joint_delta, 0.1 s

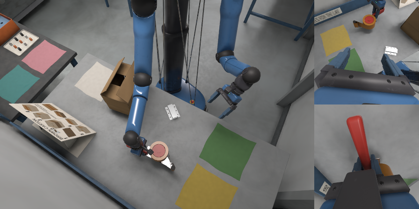R joints 23 30 61 9 -89 102, 591 -394 92, 10 13 -99, -82 57 0, 26. L joints -8 18 114 38 -106 124, 533 18 327, 22 -63 -74, -98 -16 -15, 94. Torso joints 798. Base. Camera 865 -323 1239, -43 6 -90, 24 97 -5

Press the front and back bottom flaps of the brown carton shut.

R502499502506498499474 L500499501500500500500 B500500500
